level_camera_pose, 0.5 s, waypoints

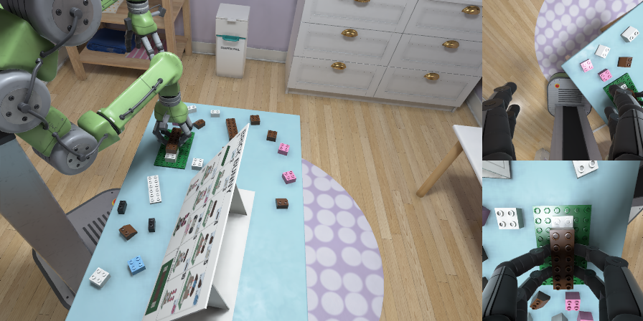R -158 731 718, -1 100 -1, -100 -1 9, 24, tips 19 -20 145, 18 20 146, -18 20 146, -18 -20 146. L -266 590 946, 0 100 0, 71 0 -70, 126, tips 18 74 147, 18 -74 147, -18 -74 147, -18 74 147. Base. Camera 1498, 5 75 66, 100 -7 0
R460683430499600499400499509024t500500500i500500500m500500500r500500500 L433647487500600500571500430126t500500500i500500500m500500500r500500500 B500500500

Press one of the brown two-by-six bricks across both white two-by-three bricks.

R460683430499600499400499509010t500532483i500455472m500455471r500545471
